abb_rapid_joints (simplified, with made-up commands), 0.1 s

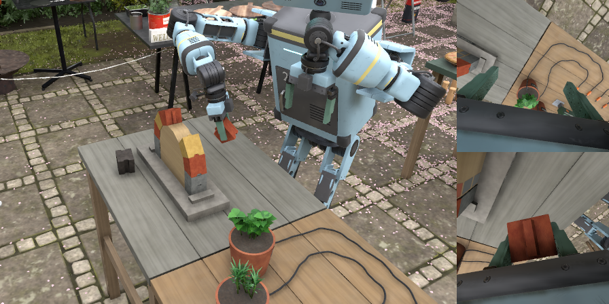R joints 121 30 -108 102 -67 68 126, 441 -79 1019, -13 23 -97, -87 -49 0, 55. L joints 120 41 -72 96 104 -115 60, 459 223 1219, 0 0 -100, 0 100 0, 110. Torso joints 476. Base. Camera 1400 750 1771, -64 -54 -55, -66 75 3
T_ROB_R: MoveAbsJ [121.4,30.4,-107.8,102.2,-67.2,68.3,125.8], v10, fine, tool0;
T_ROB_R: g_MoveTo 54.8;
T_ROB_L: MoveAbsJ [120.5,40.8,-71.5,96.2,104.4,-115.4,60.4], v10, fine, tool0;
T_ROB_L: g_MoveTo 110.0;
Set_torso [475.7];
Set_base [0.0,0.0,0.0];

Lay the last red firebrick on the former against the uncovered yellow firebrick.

T_ROB_R: MoveAbsJ [121.1,33.6,-106.4,99.8,-64.3,67.4,128.6], v200, fine, tool0;
T_ROB_R: g_MoveTo 44.8;
